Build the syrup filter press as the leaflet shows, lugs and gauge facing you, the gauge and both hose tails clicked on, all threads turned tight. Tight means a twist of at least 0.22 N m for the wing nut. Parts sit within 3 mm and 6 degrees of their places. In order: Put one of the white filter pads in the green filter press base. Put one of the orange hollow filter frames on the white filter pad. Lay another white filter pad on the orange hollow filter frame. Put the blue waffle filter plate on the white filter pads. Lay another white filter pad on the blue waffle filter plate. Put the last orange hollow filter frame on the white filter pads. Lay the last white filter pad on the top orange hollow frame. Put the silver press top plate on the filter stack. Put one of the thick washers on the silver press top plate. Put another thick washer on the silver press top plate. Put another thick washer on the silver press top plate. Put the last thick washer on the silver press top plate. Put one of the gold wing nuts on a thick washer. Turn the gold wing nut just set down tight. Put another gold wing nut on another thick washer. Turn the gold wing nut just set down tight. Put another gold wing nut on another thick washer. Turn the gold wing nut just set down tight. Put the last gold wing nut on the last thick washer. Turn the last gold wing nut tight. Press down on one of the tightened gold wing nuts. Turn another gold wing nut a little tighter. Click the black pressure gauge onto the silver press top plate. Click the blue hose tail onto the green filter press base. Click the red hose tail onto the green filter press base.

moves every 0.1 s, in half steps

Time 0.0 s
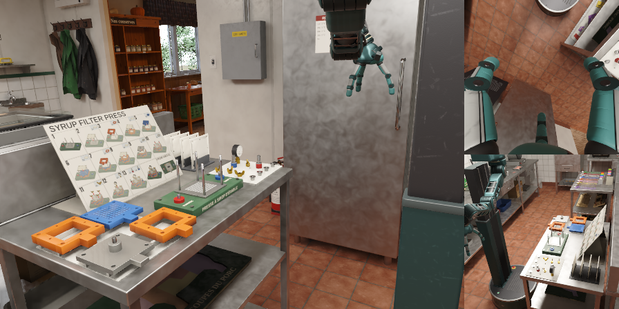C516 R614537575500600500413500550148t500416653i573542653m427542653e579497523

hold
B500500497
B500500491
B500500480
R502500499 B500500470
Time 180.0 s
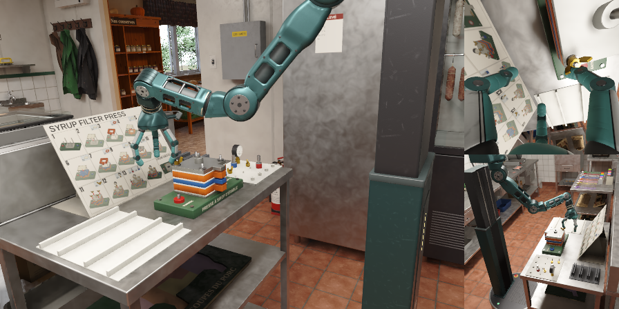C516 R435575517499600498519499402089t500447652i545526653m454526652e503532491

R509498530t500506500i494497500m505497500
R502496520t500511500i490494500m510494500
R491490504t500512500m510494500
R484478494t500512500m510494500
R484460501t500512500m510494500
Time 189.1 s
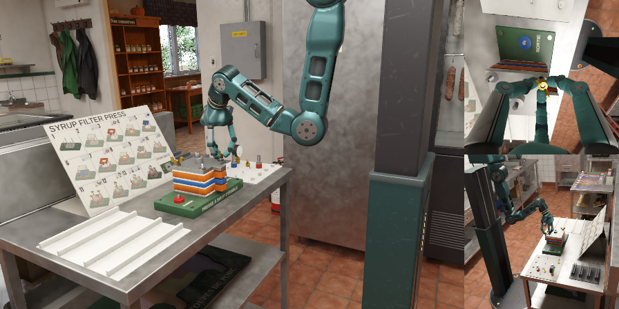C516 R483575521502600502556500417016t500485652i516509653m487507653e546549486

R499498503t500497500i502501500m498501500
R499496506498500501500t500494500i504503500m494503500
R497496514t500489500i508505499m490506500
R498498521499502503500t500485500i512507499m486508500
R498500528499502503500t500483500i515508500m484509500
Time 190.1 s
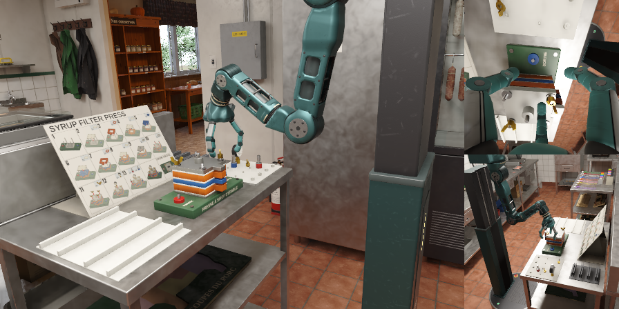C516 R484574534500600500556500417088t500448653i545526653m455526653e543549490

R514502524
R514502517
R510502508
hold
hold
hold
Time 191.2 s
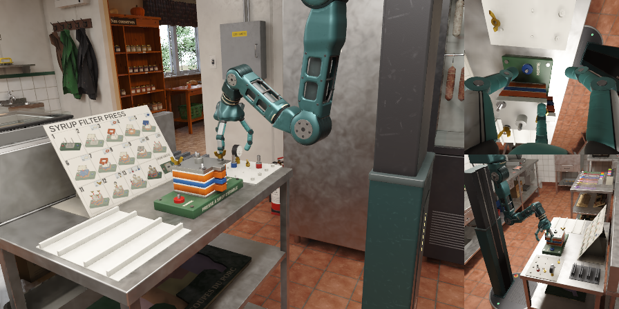C516 R493575537500600500555501417090t500447652i546526653m454527653e549550487

R508502448
R478506457
R450504481m497502500
R443502513m496502500
R453500537m496502500
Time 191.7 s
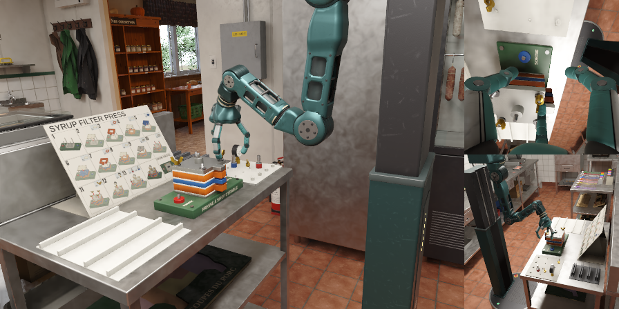C516 R487575530500600500556500417089t500447652i546526653m454526653e547549487

R482500551
R517500549
R545500527m503498500
R562498501m505497500
R554500470m505497500
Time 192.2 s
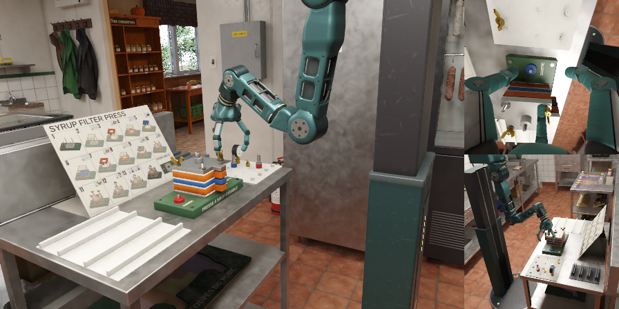C516 R490575539499600500556500417091t500447652i546526653m452528653e547549489

R535500452
R504502449
R478506457
R453504484
R445502512m496502500
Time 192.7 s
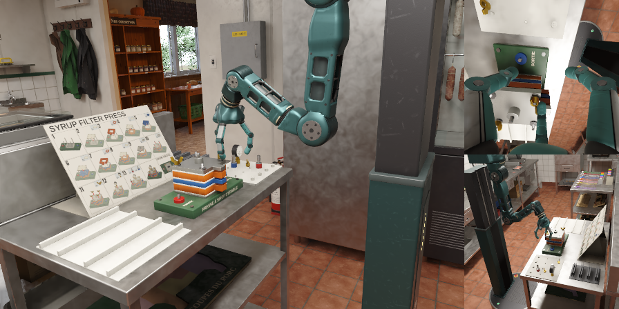C516 R490575529500600500556500417088t500447652i546526653m456525653e550550486

R456500538m497502499
R480500553
R516500547
R545498530
R559498498m505497500
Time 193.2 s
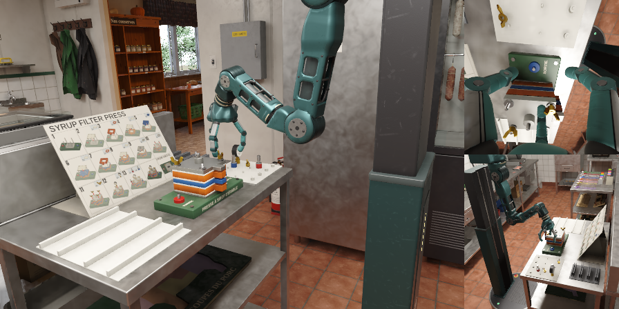C516 R487576539500600500556500417092t500447653i546526653m451528652e545549490

R556500468
R532500451m504498501
R505502448
R473504461
R450504484m497502501
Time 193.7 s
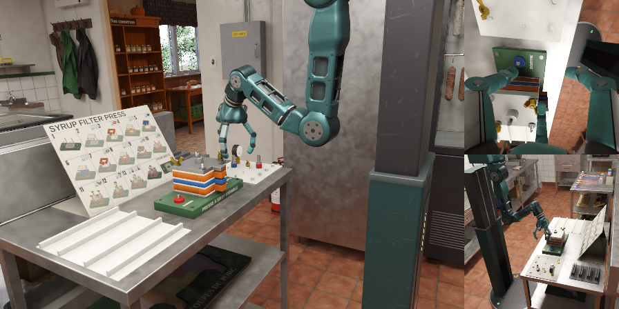C516 R493575530499600500556500417086t500447653i546526653m458524652e551550485

R446502513m496502500
R454500539m497502500
R484500550
R516500547
R545500527
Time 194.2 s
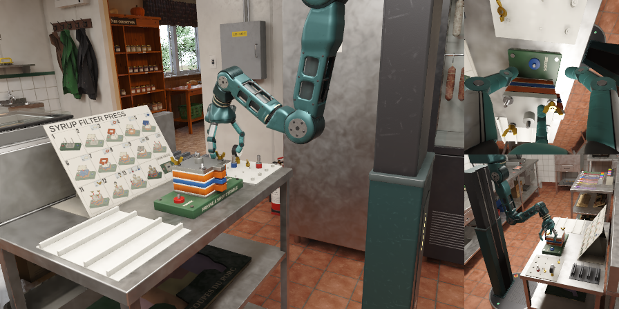C516 R485576538500600499556500417093t500447653i546526653m450529653e544549490

R559498501m505497500
R551500472m505497500
R533500453m504498500
R504502449m503498500
R475506457
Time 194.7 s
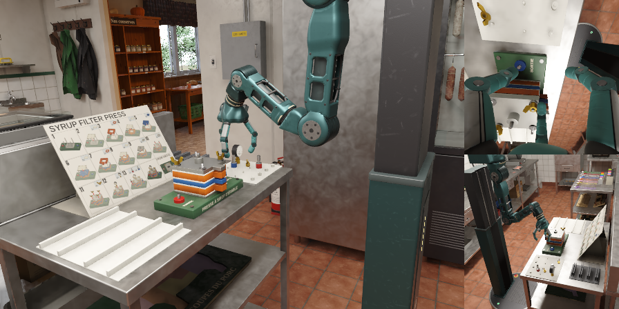C516 R494576532499600500556500417087t500447653i546526653m458524653e552550485

R451504485m497501500
R443502513m496502500
R458498534m497502500
R485496545
R519494545
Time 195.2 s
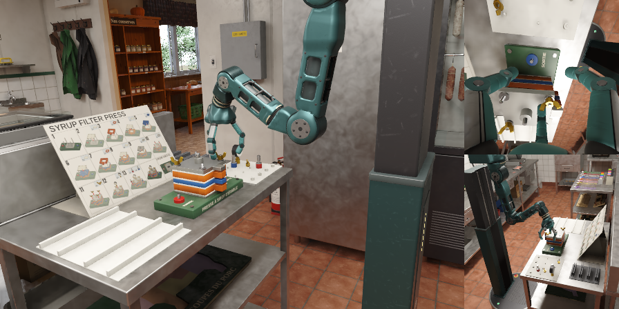C516 R485576534500600500557500418092t500447653i546526653m451529653e544549489

R538494537
R517496510m506496500
R486498487m510494500
R481498484m511493499
hold
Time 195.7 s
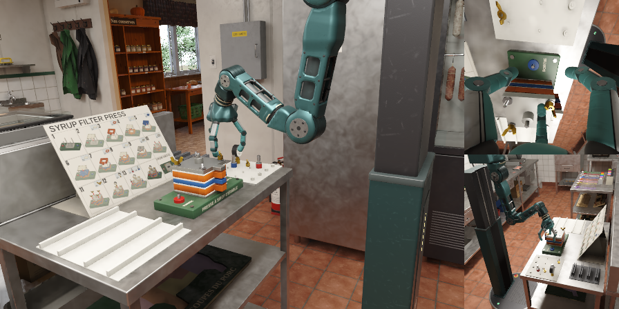C516 R486575537500600500556500417089t500447652i546526653m455526652e544549490

Rm500500501
R499500498m498501501
R503500501500502500500m497502501
R513500505500508500500
R527500511500516500500
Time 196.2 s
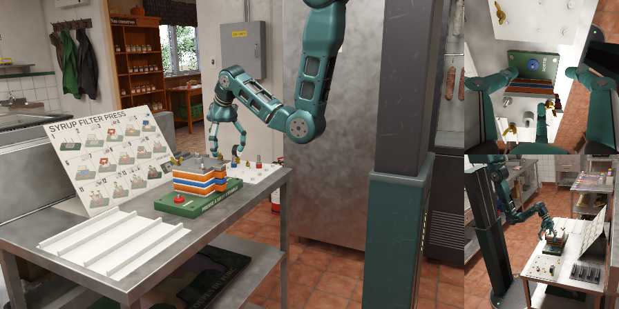C516 R487575537500600500554500416090t500447653i546526653m454526653e544549490

R538500505500528500500
R546500493501538497500
R552500476501544497500m506496499
R553500464499548498500m508495499
R547502453498548497500m510494499
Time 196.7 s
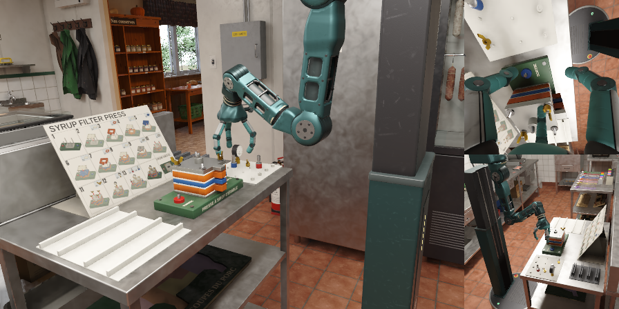C516 R495575535498600501520501402094t500447653i546526653m448530652e549550486

R540500445498544497500m510494499
R532500441497532495500m511494499
R526500443495520496500m510494499
R522500448494506495500m510494499
hold
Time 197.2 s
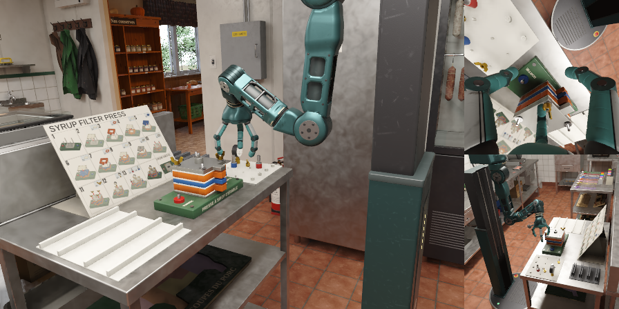C516 R498575530498600503483503401091t500447653i546526653m453527652e549550485

Rm509495499
Rm509495499
hold
Rm510495499
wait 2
R517500469t500505500i495497500m507496500
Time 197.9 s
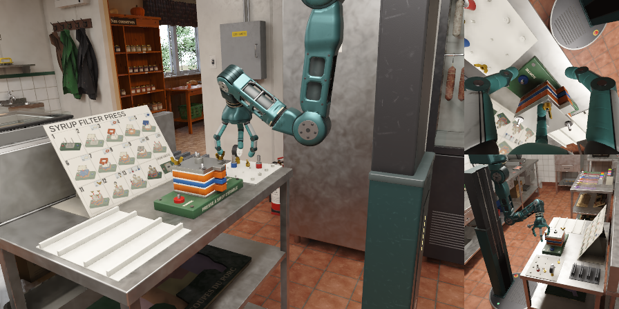C516 R497575530499600503482503402090t500447653i546526653m453527652e549550485

R512500479t500511500i490494500m510494500
R507496495t500512500i490494500
R498490511t500512500i490494500
R491478526t500512500i489494500
R486472539498490501500t500512500i489494500m510494499
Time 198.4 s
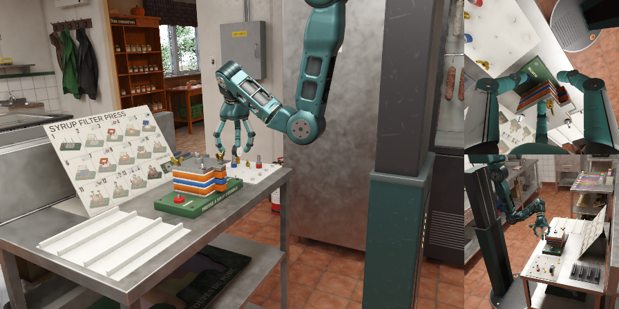C516 R496572533500600501488501401061t500465653i531518653m461522653e544549488

R479486554498492501500t500512500i489494500m510494500
R471508566498490501500t500505500i495497500m511494500
R461534578500488500500t500505500i495497500m511494500
R457554588501486502500m511494500
R454568592501486502500t500512496i486492494m512493495
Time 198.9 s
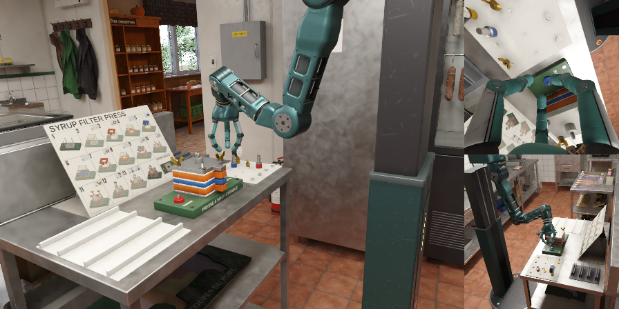C516 R487579553500600499498499400036t500475653i522513653m476514653e536546497

R457572596503486501500t500501500i499499500m502499500
R459568592503486501500t500502499i497498499m503498499
R462562582501486502500t500495502i505503502m499501502
R470548562501490502500i503502501
R481532540503494501500
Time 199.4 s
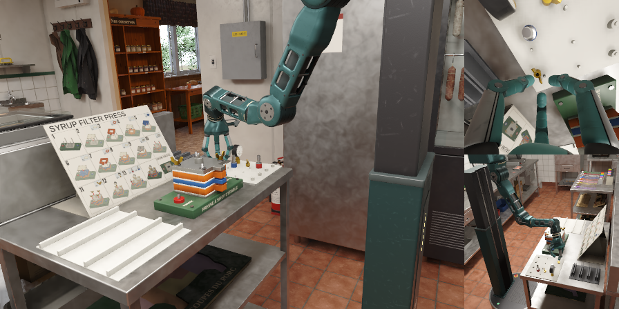C516 R478594574501600499509499400031t500476652i520511652m479512652e527541510

R491514518
hold
R500500500501500502500
hold
hold
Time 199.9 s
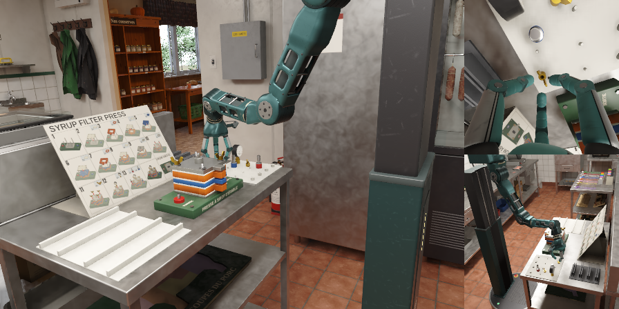C516 R477596575500600500510500400032t500476653i521512652m479512652e526540511

R500506500
R500514500500502500500
R499524498
R499528498500502500500
R499530498501502502500
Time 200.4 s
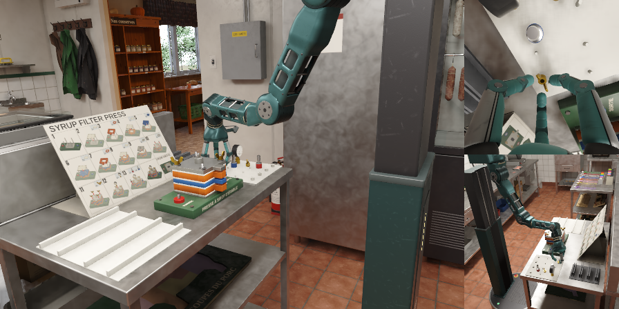C516 R477601575500600500508500400032t500476653i521512652m479512652e526540511

R500526500
R500518500
R501510502
hold
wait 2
Rt500505500i496498500m504498500
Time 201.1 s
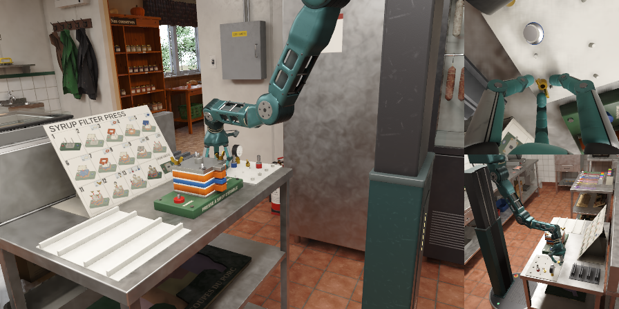C516 R477604575499600500508500400032t500476653i521512652m479512652e526540511

R499502498
Rt500505500m504498500
Rt500505500i496498500m504498500
Rt500505500i496498500m504498500
Rt500505500i496498500m504498500
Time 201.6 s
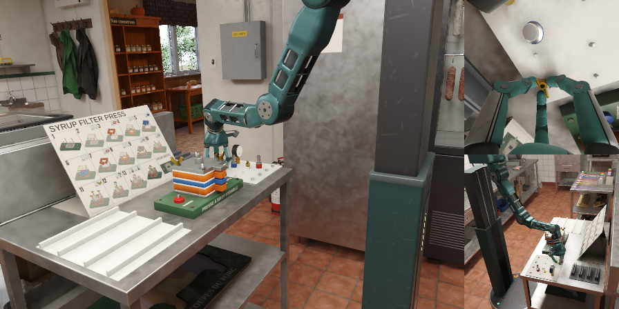C516 R477604575499600500508500400019t500484653i516509652m484509652e526540511

Rt500505500i496498500m504498500
Rt500500499i500500499m504498500
Rm505497500
Rt500499499i500500499
Rt500501500m501499499
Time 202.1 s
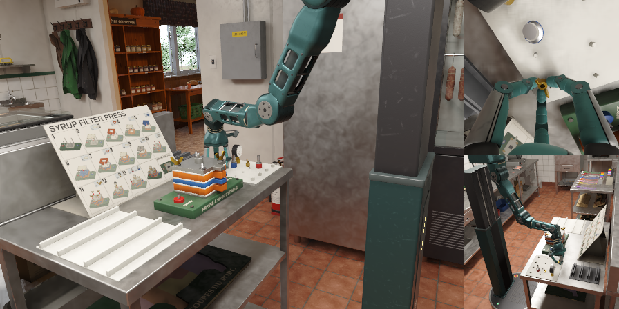C516 R477604575499600500508500400015t500484652i516509652m489507653e526540511

R501500502t500505499i494497498m504497497
R501490502t500508497i490494496m508495495
R499476498t500508496i490494495m509495495
R494454485500496500500
R486434466500492500500
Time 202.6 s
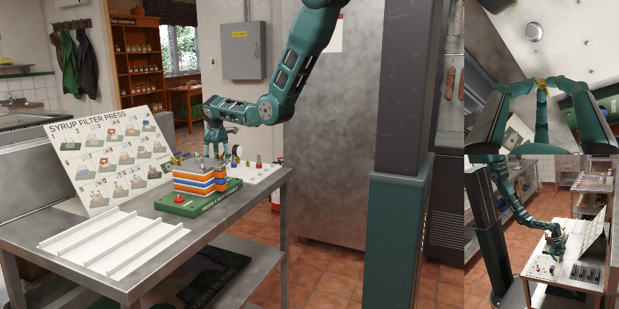C516 R477599574499600500509500400012t500486652i514508652m490506652e526540510

R476418441500486500500t500508496i490494495
R467410418497482499500m509495495
R462408403497478499500
R460410396498474501500
R460420394498474501500
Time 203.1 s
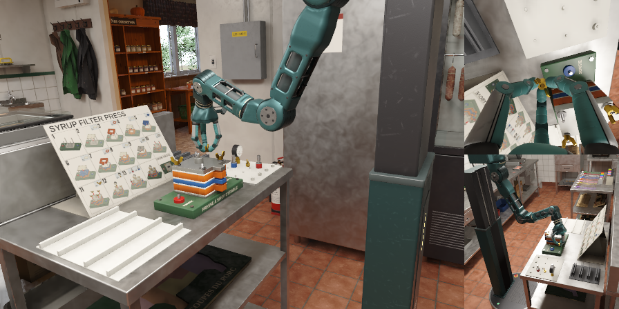C516 R468576553498600500526501403012t500486652i514508652m490506652e525542502

R464436399499476498500
R472462417499480498500
R482482442499484498500
R491496470
hold
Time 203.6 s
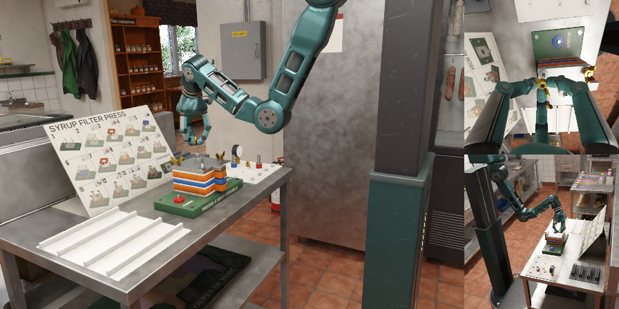C516 R462567534499600500541500409012t500486652i514508652m490506652e523542496

hold
hold
R500500500
R501504497502500499500
R499508496502500496500t500509496i489494494m508495496
